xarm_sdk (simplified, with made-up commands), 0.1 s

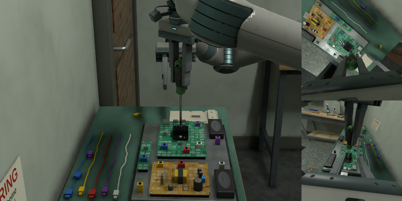R 560 -33 148, -3 89 -46, 100 4 0, 50. L 542 37 190, 0 0 -100, 75 -66 0, 33. Base. Camera 497 1234 629, 10 -92 -39, -99 -10 -2
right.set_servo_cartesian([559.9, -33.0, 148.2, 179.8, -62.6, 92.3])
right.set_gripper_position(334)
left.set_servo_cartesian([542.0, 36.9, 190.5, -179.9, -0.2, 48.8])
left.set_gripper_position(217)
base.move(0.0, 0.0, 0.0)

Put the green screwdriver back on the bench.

right.set_servo_cartesian([568.2, -30.3, 153.9, 179.8, -64.2, 92.3])
left.set_servo_cartesian([541.6, 37.8, 205.6, -179.8, -0.2, 66.8])
left.set_gripper_position(152)
base.move(0.1, 0.1, 0.0)
